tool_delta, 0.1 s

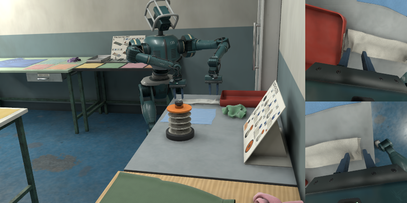R 139 676 2145, 3 100 -1, -96 3 26, 40. L 369 644 2085, 0 100 0, -96 0 27, 34. Base. Camera 712, -2 31 95, 100 6 0

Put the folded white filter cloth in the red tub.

R502500514501500500500 L500500500 B500500500
